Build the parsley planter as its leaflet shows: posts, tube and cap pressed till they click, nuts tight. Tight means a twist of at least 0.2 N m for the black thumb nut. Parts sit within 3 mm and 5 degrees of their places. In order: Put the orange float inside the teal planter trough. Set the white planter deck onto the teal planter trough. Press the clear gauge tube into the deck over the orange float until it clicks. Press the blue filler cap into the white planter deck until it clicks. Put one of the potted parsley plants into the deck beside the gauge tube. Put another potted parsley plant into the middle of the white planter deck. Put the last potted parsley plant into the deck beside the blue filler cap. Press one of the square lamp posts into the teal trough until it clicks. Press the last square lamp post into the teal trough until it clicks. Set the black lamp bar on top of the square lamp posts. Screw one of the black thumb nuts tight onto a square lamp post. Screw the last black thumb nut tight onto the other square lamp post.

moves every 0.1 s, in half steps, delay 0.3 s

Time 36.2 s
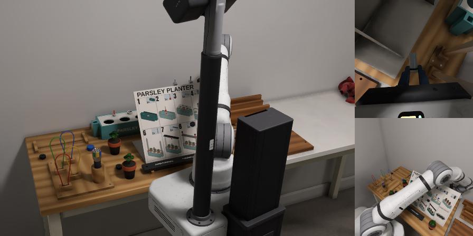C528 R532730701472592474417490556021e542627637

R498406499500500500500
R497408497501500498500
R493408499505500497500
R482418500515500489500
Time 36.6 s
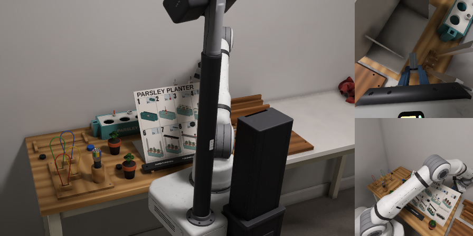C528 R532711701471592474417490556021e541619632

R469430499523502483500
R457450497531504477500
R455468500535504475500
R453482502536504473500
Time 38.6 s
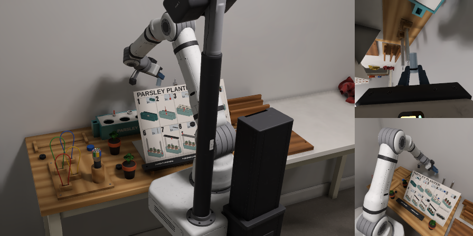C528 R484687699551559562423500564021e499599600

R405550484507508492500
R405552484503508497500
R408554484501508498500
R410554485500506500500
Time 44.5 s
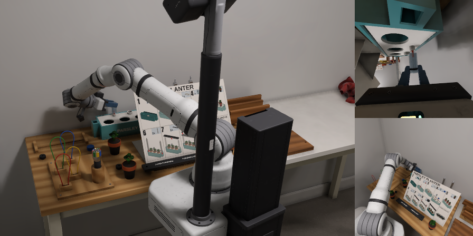C528 R434718691569540561434500575021e458646608

R500506500
R500508500
R500506500
R500506500
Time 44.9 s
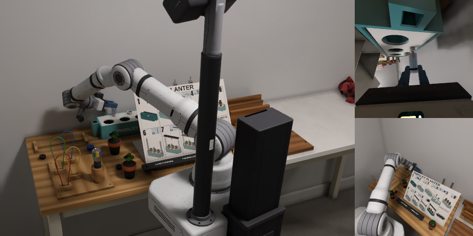C528 R434718690569540561434500575021e458646607

R500506500
hold
R500504500
hold
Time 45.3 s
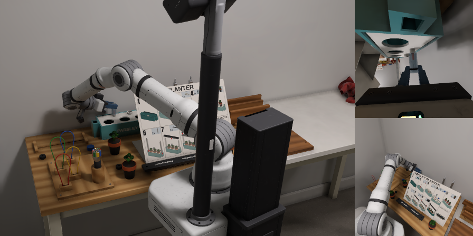C528 R434719691569539561434500575021e458647608

hold
R500506500
R500512500
R500514500
R500512500
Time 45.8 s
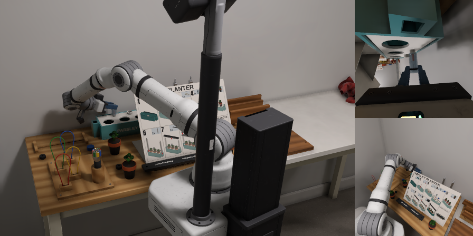C528 R434720691569540561434500575021e458647608

R501514498
R500518500
R500520500
hold
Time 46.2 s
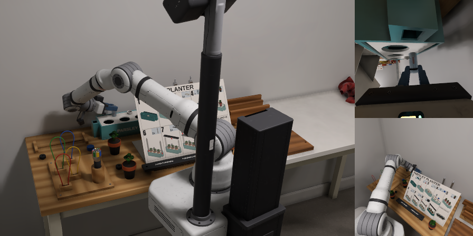C528 R434722691569539561434500575021e457649608

hold
R500512500
R500504500
R500498500
R501494498
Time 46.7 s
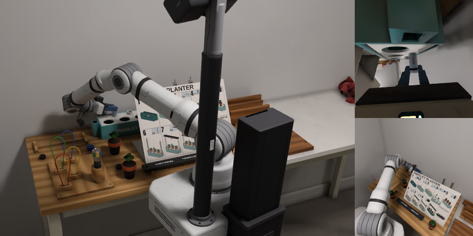C528 R434722691569538562434500575021e457650608

R501492498
hold
hold
hold
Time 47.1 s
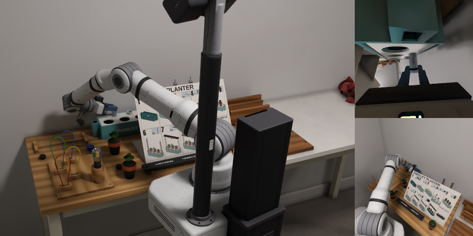C528 R434722691569539561434500575021e457649608

R498502499
R498506499
hold
R500504500499500502517
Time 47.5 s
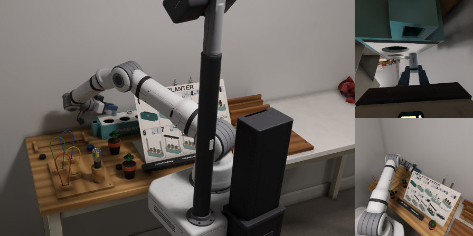C528 R434721690569540561434500575021e458648608

hold
R500502500500500503500
hold
hold
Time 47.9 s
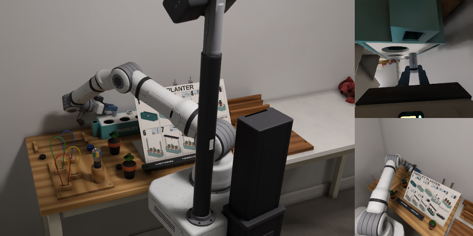C528 R434722690569539561433501575021e457649608

hold
R500496500
R500478500
R500456497499502502500
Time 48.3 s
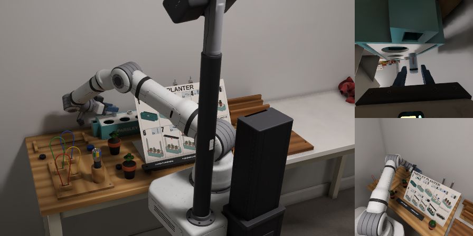C528 R434722690569539561433500575038e457649608

R498440490495506506500
R496442480490512512512
R489464464483526525500
R482492450476536537500
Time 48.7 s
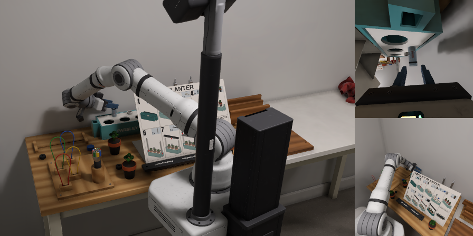C528 R434717690569541560434500575038e458646607

R479512442473542543500
R476520439476544546500
R474522438481546547500
R472524441485546548500
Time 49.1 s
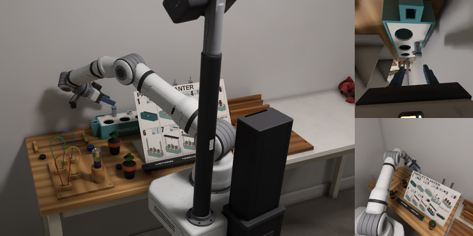C528 R431711682568561540450499587050e460641607

R470528440489546549500
R469530438494548550500
R467532440498550548500
R467536440500552545500
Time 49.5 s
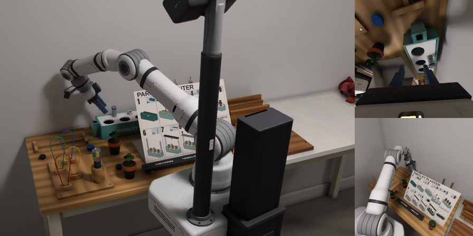C528 R426716669552585511481499598050e464637608

R466544439506554542500
R464550437508556539500
R464558437509556532500
R469562441509554523500
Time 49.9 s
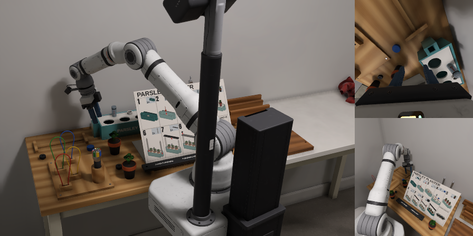C528 R419723657522597497517499599050e470625606

R478556455505542512500
R486540470502528507500
R493520486
hold
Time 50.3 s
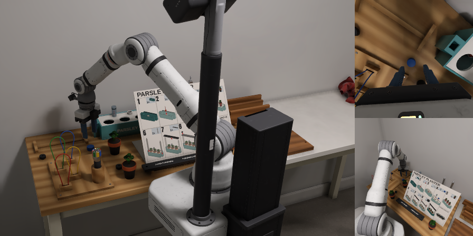C528 R412735644502600500554499584050e471619600

R501500498500500500500
hold
hold
R505510504
R508522507
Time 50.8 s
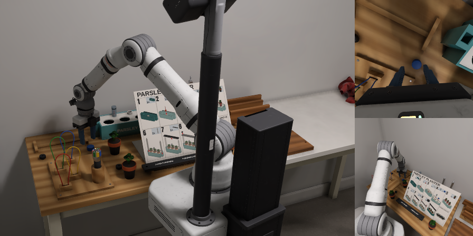C528 R411739642500600500561500579050e469620599

R510536506
R507540504
R504536501
R500524503
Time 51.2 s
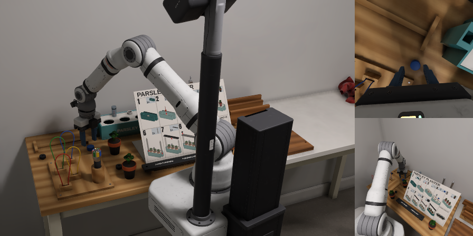C528 R412742643500600500561500580050e469621600

R500512500
hold
R500500500
R500500500500500500460
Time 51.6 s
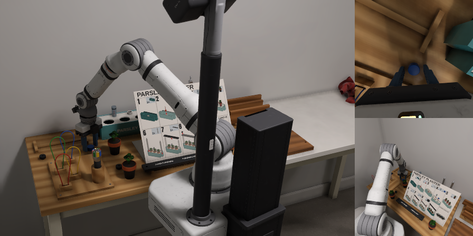C528 R413748643500600500561500580050e467625602

R500500500500500500460
R500500500500500500460
R500498500500500500460
R500498500500500500461
hold
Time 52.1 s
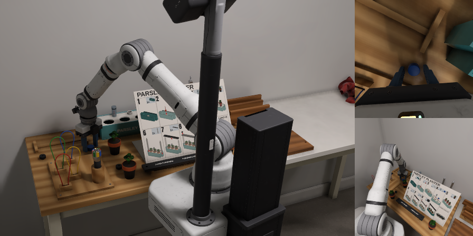C528 R413749643500600500561500580048e467625602

R501500498
hold
hold
hold
R500480500
